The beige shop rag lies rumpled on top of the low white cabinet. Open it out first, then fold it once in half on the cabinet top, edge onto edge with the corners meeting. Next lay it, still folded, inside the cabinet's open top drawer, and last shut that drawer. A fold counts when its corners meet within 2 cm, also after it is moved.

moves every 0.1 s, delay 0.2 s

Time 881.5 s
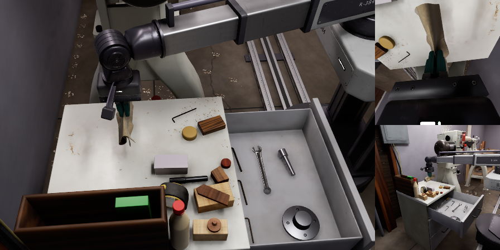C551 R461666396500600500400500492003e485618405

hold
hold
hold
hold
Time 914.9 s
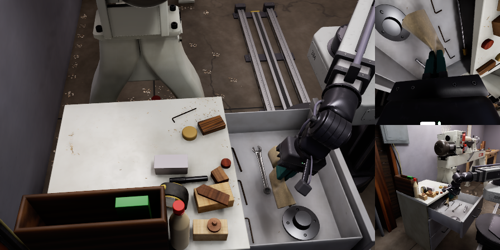C551 R559687363467594503406467509003e587642384

R500469500e500476500
R500470500e500476500
R500470500e500476500
R500470500e500476500
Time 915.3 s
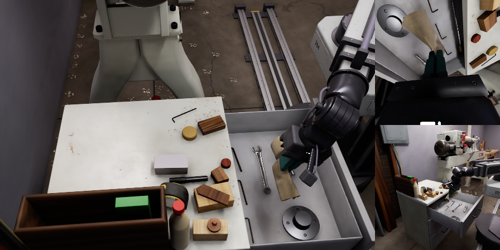C551 R559677363467594503406467509003e587632384

R500472500e499476500
R500477500e498476499
R500484500e498484499
hold
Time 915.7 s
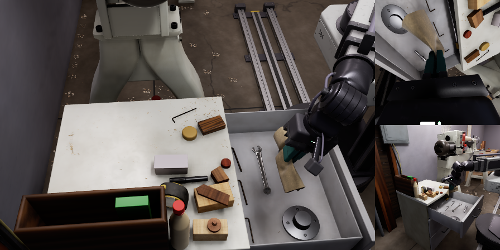C551 R559667363468595502406468509003e587622384

hold
hold
hold
hold
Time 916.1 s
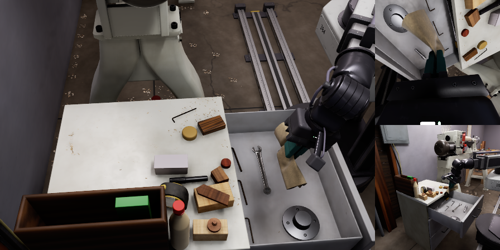C551 R559664363469595502406468509003e586618384

hold
hold
hold
R498501500500500499500
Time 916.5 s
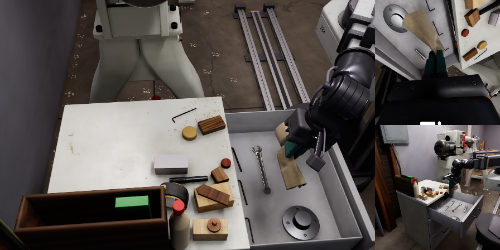C551 R559664363469595502406468509003e586618384

R492504502499501493500
R486506504498502486500
R482506505497503481500
R481504504497503480500
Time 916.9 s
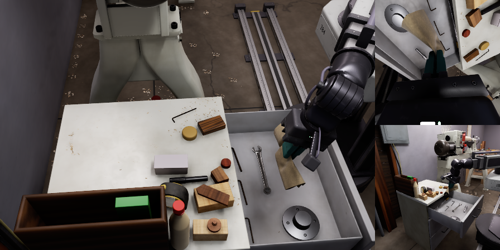C551 R557665363474597502404474510003e584618384

R479503504497504481500
R478500505497504481500
R475498505497505481500
R472496505497506481500
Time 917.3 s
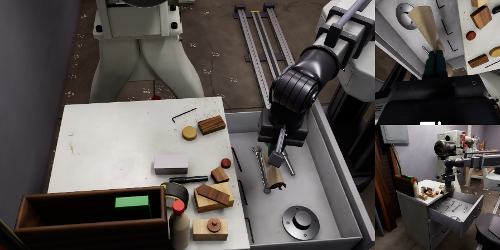C551 R549667365500600498401501516003e567618385

R467495506496509483500
R460493507496511484500
R454493507496513487500
R452493507497515489500
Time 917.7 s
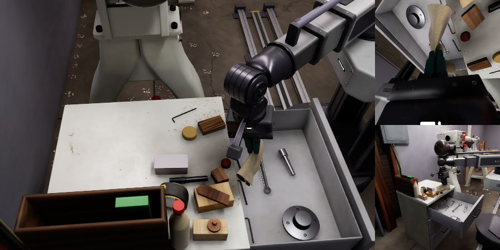C551 R537665367525596492407526524003e547618387

R450494506497517492500
R449495505497518493500
R448496502497518495500
R448496500498519496500
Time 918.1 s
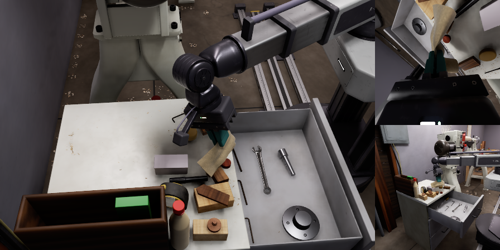C551 R518663370536591480418541541003e524618392

R449497498499520497500
R451498496499520498500
R453499495498520499500
R453499493498520499500
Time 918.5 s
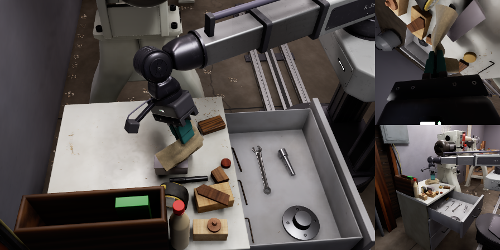C551 R498661370534589469434546559003e505618396

R454498492498520499500
R454498492498520499500
R454498492498520499500
R453498491498520499500
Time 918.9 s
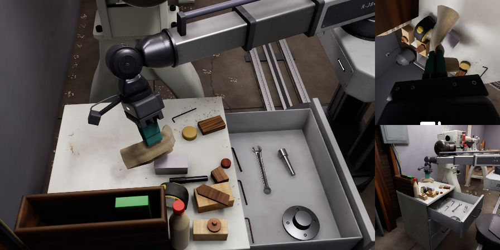C551 R479661367526587459454549574003e491618398

R452499489499520500500
R451499489499520500500
R450499488499520500500
R452499488499519500500
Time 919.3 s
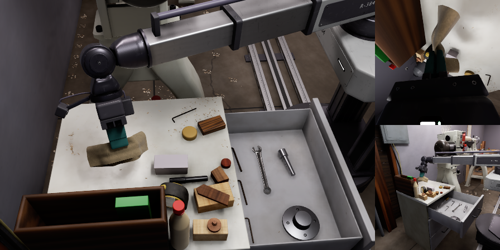C551 R460660364515586451476551583003e478618397

R469499492499513501500
R487499496
hold
hold
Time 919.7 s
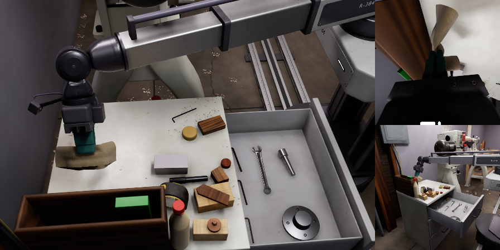C551 R444660360504585448494552585003e466618395

hold
hold
hold
hold
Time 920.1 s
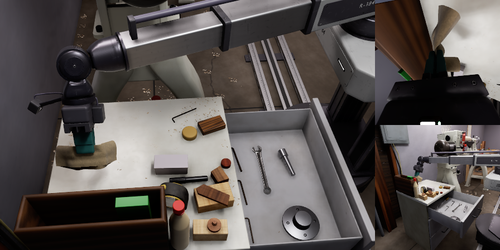C551 R445660360504585448494552585003e466618395

hold
hold
hold
hold
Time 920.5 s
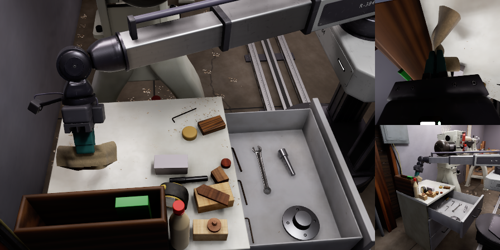C551 R445660360504585448494552585003e466618395

R500503500
R500510500e499509500
R500519500e499518499
R500526500e499523498
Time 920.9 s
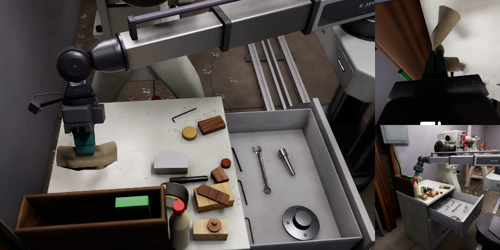C551 R445661360504585448494552585003e466619395

R500531500e500525497
R500531500e499524497
R500530500e499524498
R500528500e499524500
